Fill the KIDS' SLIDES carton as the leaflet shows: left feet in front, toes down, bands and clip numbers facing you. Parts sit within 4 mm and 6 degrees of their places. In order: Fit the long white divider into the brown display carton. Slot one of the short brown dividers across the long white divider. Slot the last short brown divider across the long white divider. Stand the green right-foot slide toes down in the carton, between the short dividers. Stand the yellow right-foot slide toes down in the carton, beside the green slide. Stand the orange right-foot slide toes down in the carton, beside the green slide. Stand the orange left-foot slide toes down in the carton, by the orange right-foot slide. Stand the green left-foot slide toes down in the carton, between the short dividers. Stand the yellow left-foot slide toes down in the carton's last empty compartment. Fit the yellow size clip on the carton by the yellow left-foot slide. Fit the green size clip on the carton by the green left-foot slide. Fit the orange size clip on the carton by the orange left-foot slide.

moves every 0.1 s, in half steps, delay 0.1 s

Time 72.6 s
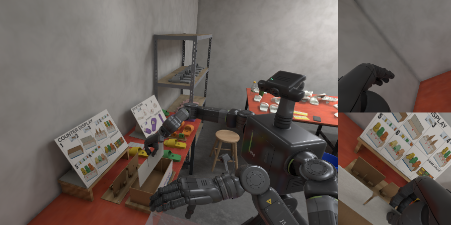C524 R478654466502600504405500533000t516542623i521555624m503554622r490540566l478539560e535615528 L501609344443582495582557507096t515512623i521394624m504394625r487393622l472396602e592632304

hold
R502498501
R502502501499496502500
R504506500498492504500
R504508502498488504500
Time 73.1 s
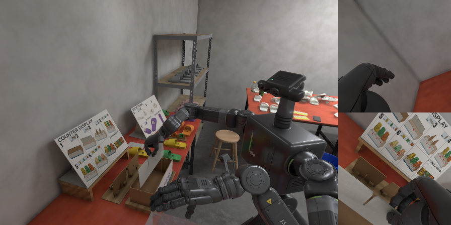C524 R478655466501600504405500530000t516542623i521555624m503554622r490540566l478539560e536616529 L501609344443582495582557507096t515512623i521394624m504394625r487393622l472396602e592632304

R504506502499488502500
R504508502
R502510501499498502500
R502512501
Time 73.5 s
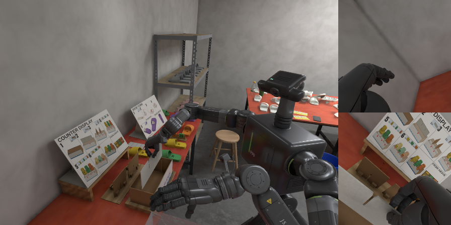C524 R479657466500600503403499525000t516542623i521555624m503554622r490540566l478539560e537617530 L501609344443582495582557507096t515512623i521394624m504394625r487393622l472396602e592632304

R502510501
R503508499
R502508496
R500508496
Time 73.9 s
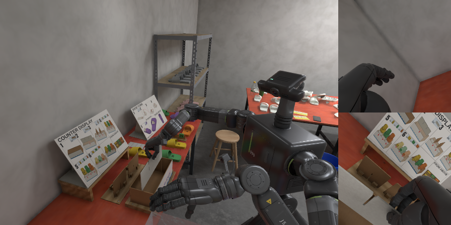C524 R479659466499600503403498525000t516542623i521555624m503554622r490540566l478539560e537618530 L501609344443582495582557507096t515512623i521394624m504394625r487393622l472396602e592632304

R501508498
R502508501
R504510506497500501500
R505508509495500502500
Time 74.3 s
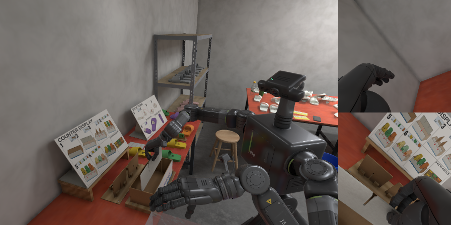C524 R478662466499600502403498525000t516542623i521555624m503554622r490540566l478539560e537619531 L501609344443582495582557507096t515512623i521394624m504394625r487393622l472396602e592632304

R503508508495500502500
R502508505495500502500
R503510503
R504510502
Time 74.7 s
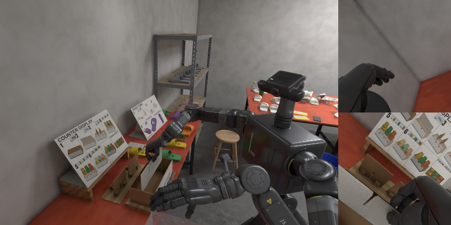C524 R479664467498600499403498525000t516542623i521555624m503554622r490540566l478539560e539621533 L501609344443582495582557507096t515512623i521394624m504394625r487393622l472396602e592632304

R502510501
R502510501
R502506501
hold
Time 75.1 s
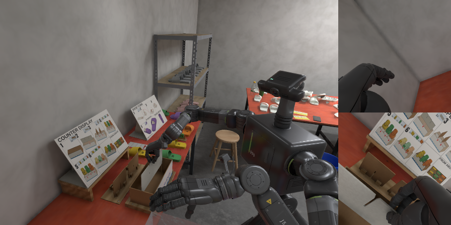C524 R479666467498600499403498525000t516542623i521556624m503554622r490540566l478539560e539622533 L501609344443582495582557507096t515512623i521394624m504394625r487393622l472396602e592632304

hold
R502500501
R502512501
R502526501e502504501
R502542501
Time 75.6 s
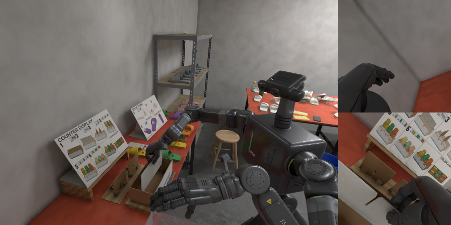C524 R479669467498600499403498525000t516542623i521556624m503554622r490540566l478539560e539622533 L501609344443582495582557507096t515512623i521394624m504394625r487393622l472396602e592632304

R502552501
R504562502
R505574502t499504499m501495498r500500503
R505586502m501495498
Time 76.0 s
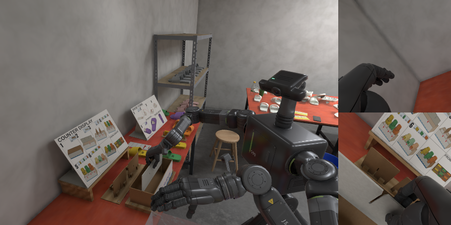C524 R478674467496600500403496525000t516536625i521551622m504550621r490542558l478539560e539625532 L502608343443582495581558507096t515512623i521394624m504394625r487393622l472396602e592632304

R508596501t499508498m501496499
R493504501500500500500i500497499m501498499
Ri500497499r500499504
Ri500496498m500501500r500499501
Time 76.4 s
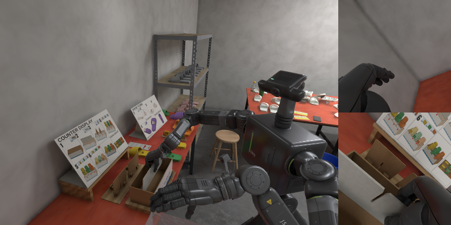C524 R476675467498600500403498524000t515532626i521547621m505547619r490542564l478539559e539625532 L500609344443582495582557507096t515512623i521394624m504394625r487393622l472396602e592632304

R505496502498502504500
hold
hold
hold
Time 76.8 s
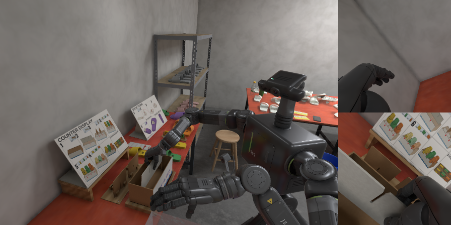C524 R477675467497600500403497524000t516534626i521548621m505548620r490541565l478539560e539626532 L501608344443582495582557507096t515512623i521394624m504394625r487393622l472396602e592632304

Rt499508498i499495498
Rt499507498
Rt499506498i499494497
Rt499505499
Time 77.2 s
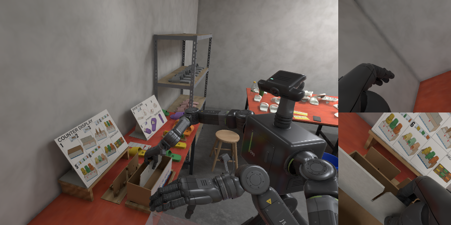C524 R476675467496600500403497525000t515534626i521548621m505548620r490541565l478539560e539626532 L501609344443582495582557507096t515512623i521394624m504394625r487393622l472396602e592632304

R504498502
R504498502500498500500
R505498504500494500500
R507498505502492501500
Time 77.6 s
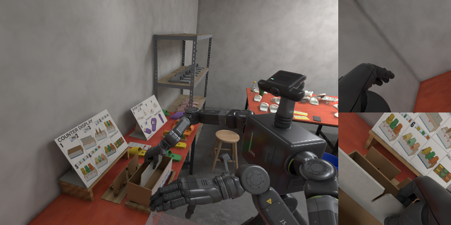C524 R477675467496600500403497523000t515533626i521547620m505548620r490541565l478539560e540626533 L501609344443582495582557507096t515512623i521394624m504394625r487393622l472396602e592632304

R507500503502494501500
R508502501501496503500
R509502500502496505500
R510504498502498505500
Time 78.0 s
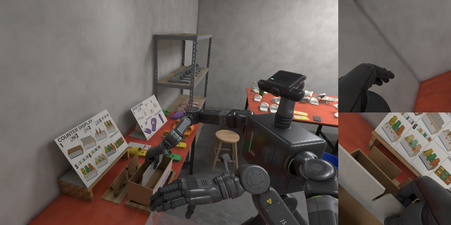C524 R478676468495600501402494519000t515532626i521547620m505548620r490541565l478539560e541626534 L501609344443582495582557507096t515512623i521394624m504394625r487393622l472396602e592632304

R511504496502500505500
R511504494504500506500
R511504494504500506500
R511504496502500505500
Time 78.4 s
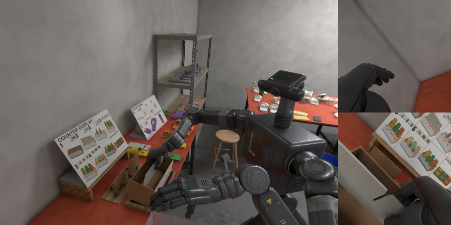C524 R479677467490599503402490519000t515532626i521547620m505548620r490541565l478539560e541627533 L501609344443582495582557507096t515512623i521394624m504394625r487393622l472396602e592632304

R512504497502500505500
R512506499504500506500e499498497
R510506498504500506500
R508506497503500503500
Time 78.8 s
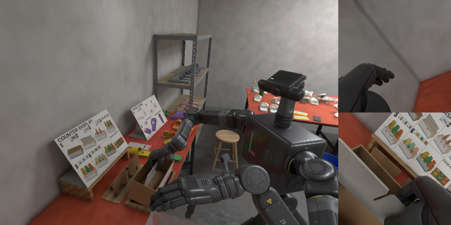C524 R481677466486599505403485519000t515533626i521547620m505548620r490541565l478539560e541627533 L501609344443582495582557507096t515512623i521394624m504394625r487393622l472396602e592632304

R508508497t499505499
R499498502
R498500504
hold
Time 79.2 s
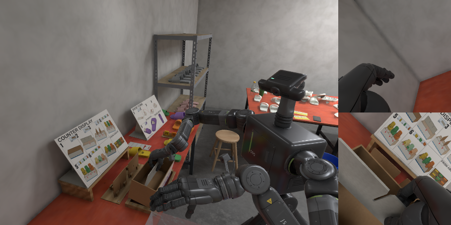C524 R481677466486599505403485519000t515532626i521547620m505548620r490541565l478539560e541627533 L501609344443582495582557507096t515512623i521394624m504394625r487393622l472396602e592632304

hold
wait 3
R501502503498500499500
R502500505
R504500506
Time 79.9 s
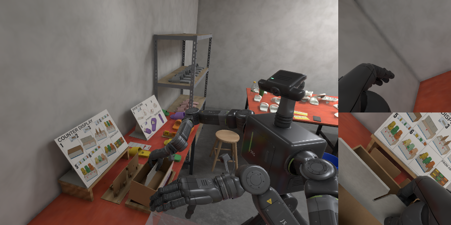C524 R481678466486599505403485519000t515533626i521547620m505548620r490541565l478539560e541627534 L501609344443582495582557507096t515512623i521394624m504394625r487393622l472396602e592632304

R504498506
R503496508
R505496509
R505496509
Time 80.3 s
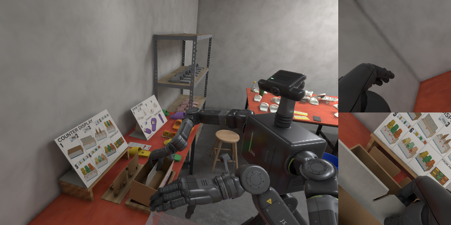C524 R481678468486599505403486519000t515532626i521547620m505548620r490541565l478539560e542627535 L501609344443582495582557507096t515512623i521394624m504394625r487393622l472396602e592632304

R503498508
R504498511
R505498509
R505500509
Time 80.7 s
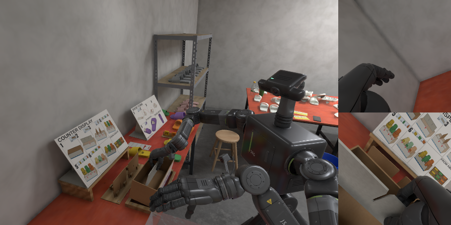C524 R482678469486599505403485519000t516532626i521547620m505548620r490541565l478539560e543627536 L501609344443582495582557507096t515512623i521394624m504394625r487393622l472396602e592632304

hold
R503502503
R502504501
R503506499
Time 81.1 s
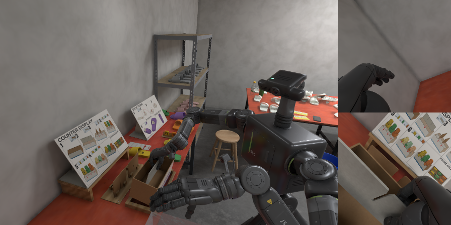C524 R482678469486599505403485519000t516533626i521547620m505548620r490541565l478539560e543627536 L501609344443582495582557507096t515512623i521394624m504394625r487393622l472396602e592632304

R501506498
R501506498
R501506498
R501506498
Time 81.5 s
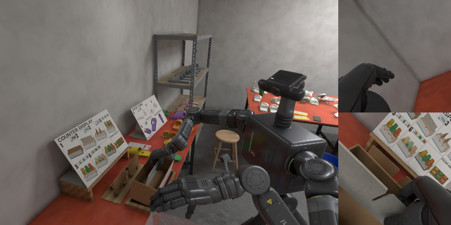C524 R481679468486599505403485519000t516533626i521547620m505548620r490541565l478539560e542627535 L501609344443582495582557507096t515512623i521394624m504394625r487393622l472396602e592632304

R501506498
R501506498
R500504496
R500504496
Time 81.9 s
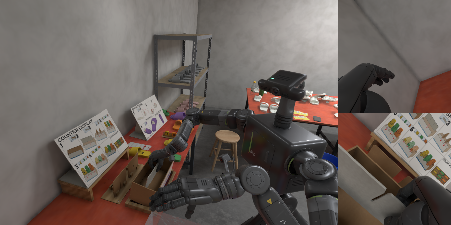C524 R481680467486599505403486519000t516533626i521547620m505548620r490541565l478539560e542628534 L501609344443582495582557507096t515512623i521394624m504394625r487393622l472396602e592632304

R502504496
R501502498
R501502498
hold
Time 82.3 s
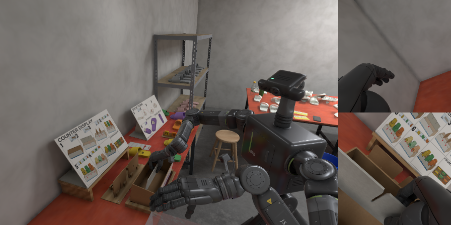C524 R481681467486599505403486519000t515533626i521547621m505548620r490541565l478539560e541629533 L501609344443582495582557507096t515512623i521394624m504394625r487393622l472396602e592632304

hold
hold
R501498503501500498500
R499502502499500497500
R497504503498500495500
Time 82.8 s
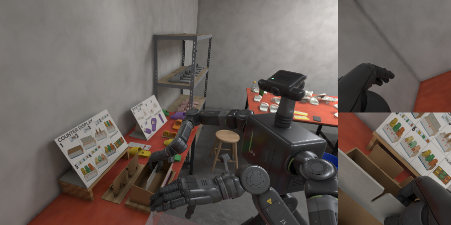C524 R481681466487599505403486519000t515533626i521547620m505548620r490541565l478539560e541629533 L501609344443582495582557507096t515512623i521394624m504394625r487393622l472396602e592632304

R497506503496500494500
R497506503496498494500
R497508503498498495500
R497508503498500495500
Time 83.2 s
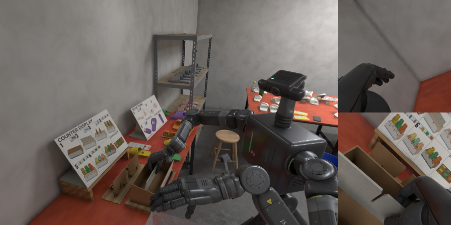C524 R480683466491600503402491519000t515533626i521547620m505548620r490541565l478539560e541629533 L501609344443582495582557507096t515512623i521394624m504394625r487393622l472396602e592632304

R499508502
R499508502
R499508502
R499510502
